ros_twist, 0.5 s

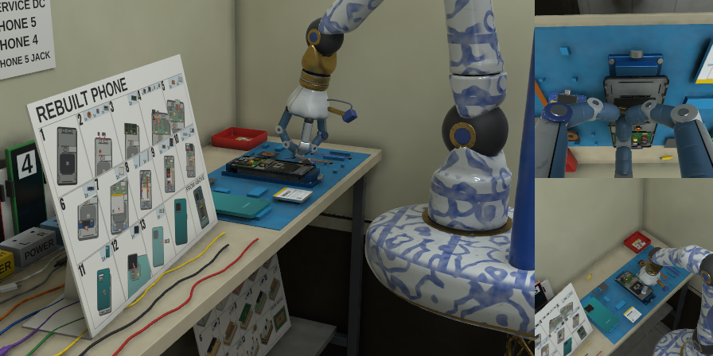R 425 -69 54, 22 0 -98, 50 86 11, 4, tips 0 -14 133, 8 6 133, -5 2 131. Base. Camera -145 1287 477, 41 -86 -31, -90 -43 0

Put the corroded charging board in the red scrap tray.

twist: {linear: {x: 0.164, y: -0.142, z: 0.007}, angular: {x: 0.01, y: -0.05, z: 0.01}}
gripper: {position: 0.000}
thumb: {thumb_x: 0.000, thumb_y: 0.000, thumb_z: 0.000}
index: {index_x: 0.000, index_y: 0.000, index_z: 0.000}
middle: {middle_x: 0.000, middle_y: 0.000, middle_z: 0.000}
cmd_vel: {linear: {x: 0.000, y: 0.000}, angular: {z: 0.000}}
